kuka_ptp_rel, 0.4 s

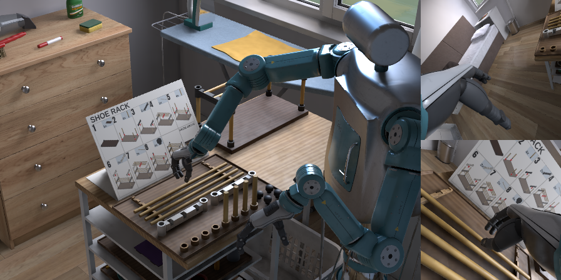R joints 81 27 -111 71 49 -74 119, 572 -278 60, 0 0 -100, 55 -83 0, 20, tips 15 29 124, 23 64 125, 6 64 125. L joints 22 28 3 128 28 -106 15, 444 311 234, 0 0 -100, -100 0 0, 96, tips 15 12 123, 21 -106 124, 4 -106 125. Torso joints 389. Base. Camera 811 1601 1362, -15 -84 -52, -98 17 0

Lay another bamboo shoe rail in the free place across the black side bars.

R: PTP_REL {A1 -2.20, A2 -1.45, A3 0.21, A4 -4.03, A5 -0.28, A6 2.09, A7 -1.06}
R: GRIP(20.1)
